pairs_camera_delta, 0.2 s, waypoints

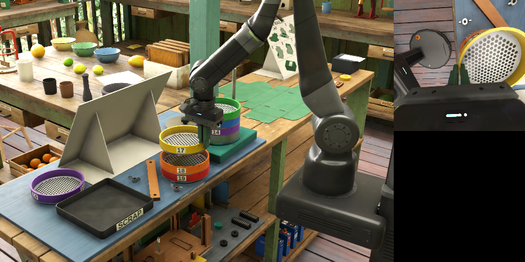R 22 38 1471, 1 91 42, -81 -24 54, 4. Camera 796, 0 -91 -42

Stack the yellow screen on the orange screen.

position x=+0 y=+2 z=+1 rotation rx=+0.1 ry=+0.0 rz=+0.5 grip=-4
